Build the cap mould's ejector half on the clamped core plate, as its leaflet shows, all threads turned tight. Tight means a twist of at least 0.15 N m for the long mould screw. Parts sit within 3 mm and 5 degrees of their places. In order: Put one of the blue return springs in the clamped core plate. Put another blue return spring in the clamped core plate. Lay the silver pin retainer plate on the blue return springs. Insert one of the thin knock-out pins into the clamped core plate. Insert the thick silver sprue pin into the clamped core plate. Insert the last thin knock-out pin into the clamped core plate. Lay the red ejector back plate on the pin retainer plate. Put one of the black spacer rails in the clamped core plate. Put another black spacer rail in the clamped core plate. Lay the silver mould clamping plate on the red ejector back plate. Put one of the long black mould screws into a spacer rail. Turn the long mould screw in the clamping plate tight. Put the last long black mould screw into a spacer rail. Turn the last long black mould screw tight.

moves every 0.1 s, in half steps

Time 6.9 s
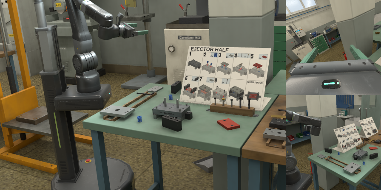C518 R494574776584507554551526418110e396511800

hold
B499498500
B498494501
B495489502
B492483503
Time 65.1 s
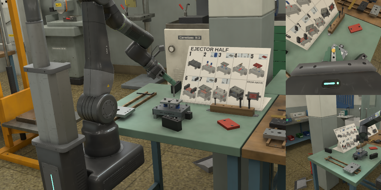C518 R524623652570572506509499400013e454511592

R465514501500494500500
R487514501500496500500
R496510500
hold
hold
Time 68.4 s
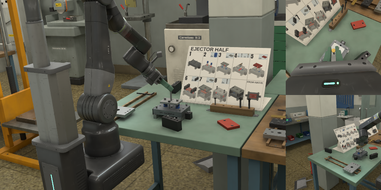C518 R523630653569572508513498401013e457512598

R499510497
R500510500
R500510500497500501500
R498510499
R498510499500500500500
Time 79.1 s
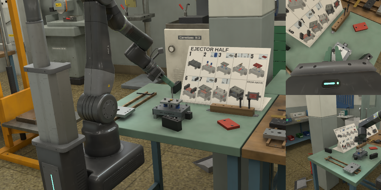C518 R525626657569572509514499401011e457512597

R502504501
R500506500
R500508500
R500508500
R498510499
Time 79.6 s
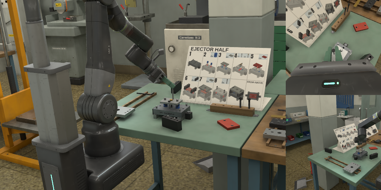C518 R526628657569572509514499401011e458512599

R499510497
R501510498
R499510497
R498510499
R500510500
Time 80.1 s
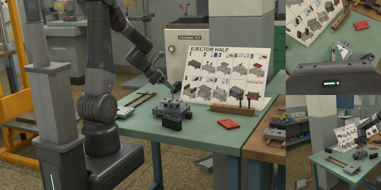C518 R525631657569572509514499401011e460513601

R500510500
R498510499
R499510497
R499510497
R498510499
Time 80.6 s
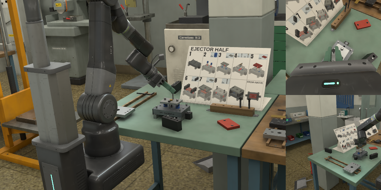C518 R525634657569572509514499401011e461514604

R500510500
R500510500
R498510499
R499510497
R501510498
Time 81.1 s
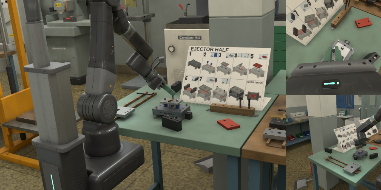C518 R525637657569572509514499401011e463515607

R500510500
R498510499
R498510499
R500510500
R500510500
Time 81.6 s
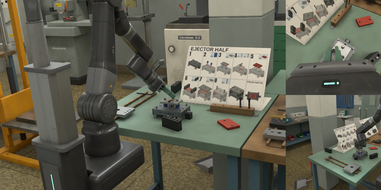C518 R525640657569572509514499401011e464516610

R498508499
hold
hold
R501500498499500502513
hold
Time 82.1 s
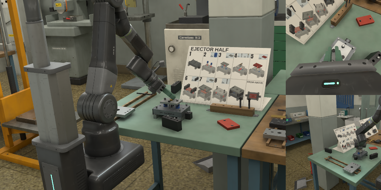C518 R525641657569572509514499401011e465516611

hold
hold
hold
hold
R498482493500504500500
R502468484500514500511
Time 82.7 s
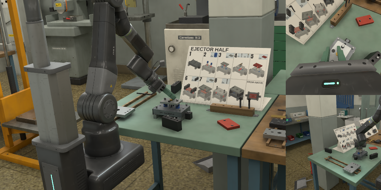C518 R525640656569572508512499401024e464516609

R528474468500532500500
R558490456500550500521
R576500448499560502500
R581504446499564502510
R582506444500564500500
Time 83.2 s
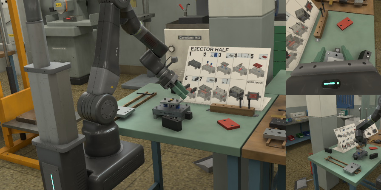C518 R541637645564573476467499406055e473518612

R581508446501564498510
R582512444501566498500
R582514444499564497511
R584520441499564497500
R582528440501560498506
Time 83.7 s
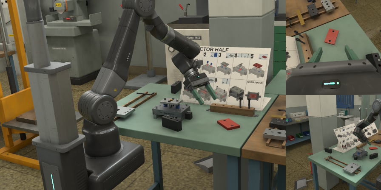C518 R565641630539573443418499443076e496530617

R570538444501550498500
R554544450501538498500
R531540465501520498500
R513532477500506500500
R502516490
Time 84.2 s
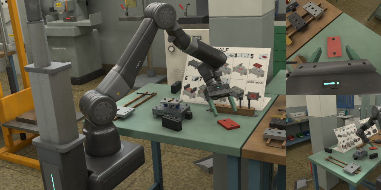C518 R578652618520573435405500470082e514541617

R499504497501500498500
hold
hold
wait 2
R496498500
hold
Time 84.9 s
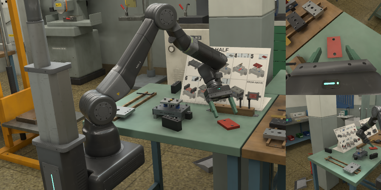C518 R578652618521573435405500470082e514542617

R496498500
hold
hold
hold
R499508491
R500520483498500499500
